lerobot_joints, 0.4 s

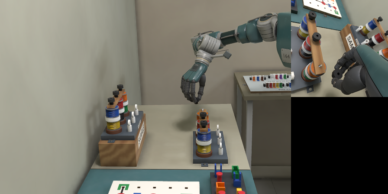R joints 59 60 -63 130 50 -74 49, 469 -124 162, 1 0 -100, 95 32 1, 17, tips 15 29 124, 21 62 125, 4 60 125, -13 56 122, -28 58 109. Torso joints 696. Base. Camera 1220 1091 620, -38 -87 -30, -91 42 -6
{"j1.pos": 59.1, "j2.pos": 59.7, "j3.pos": -62.8, "j4.pos": 130.4, "j5.pos": 50.3, "j6.pos": -74.4, "j7.pos": 49.0, "grip.pos": 18, "thumb_x.pos": 14.7, "thumb_y.pos": 28.9, "thumb_z.pos": 124.3, "index_x.pos": 21.1, "index_y.pos": 62.1, "index_z.pos": 125.4, "middle_x.pos": 3.8, "middle_y.pos": 60.4, "middle_z.pos": 125.1, "ring_x.pos": -12.6, "ring_y.pos": 55.7, "ring_z.pos": 122.0, "little_x.pos": -28.0, "little_y.pos": 57.9, "little_z.pos": 109.2, "t1.pos": 696.3, "forward.pos": 0.0, "left.pos": 0.0, "turn_left.pos": 0.0}

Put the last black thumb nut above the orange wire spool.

{"j1.pos": 59.6, "j2.pos": 51.9, "j3.pos": -64.4, "j4.pos": 130.4, "j5.pos": 46.2, "j6.pos": -79.9, "j7.pos": 53.6, "grip.pos": 3, "thumb_x.pos": 15.7, "thumb_y.pos": 38.9, "thumb_z.pos": 122.3, "index_x.pos": 20.7, "index_y.pos": 55.6, "index_z.pos": 123.6, "middle_x.pos": 4.0, "middle_y.pos": 57.3, "middle_z.pos": 124.1, "ring_x.pos": -12.6, "ring_y.pos": 55.8, "ring_z.pos": 122.0, "little_x.pos": -27.9, "little_y.pos": 58.4, "little_z.pos": 109.2, "t1.pos": 696.3, "forward.pos": 0.0, "left.pos": -0.1, "turn_left.pos": 0.0}
